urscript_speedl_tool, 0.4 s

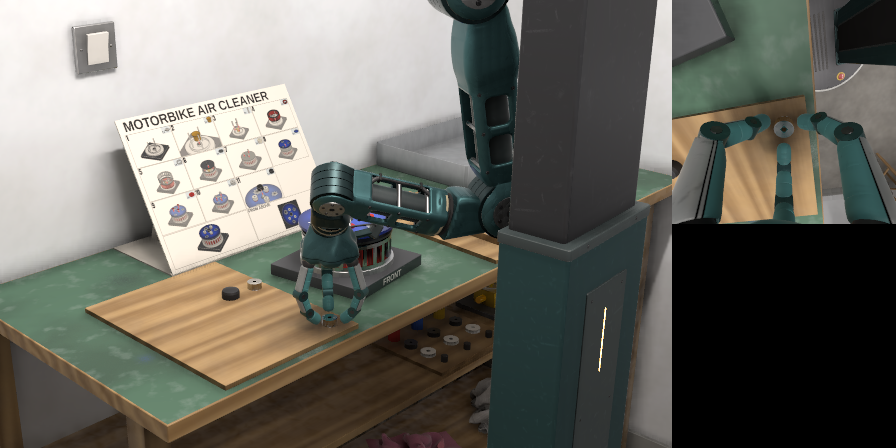R -12 708 1465, 0 100 0, 9 0 -100, 38, tips 0 -28 152, 23 14 153, -23 13 152. Base. Camera 1541, 0 36 93, 100 0 0

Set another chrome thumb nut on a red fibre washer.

speedl(in_tool([0.000, 0.000, 0.015, 0.00, 0.00, 0.00]), a=5)
rq_move(191)
set_thumb([0.000, 0.000, 0.000])
set_index([0.000, 0.000, 0.000])
set_middle([0.000, 0.000, 0.000])
set_base([0.000, 0.000, 0.000])
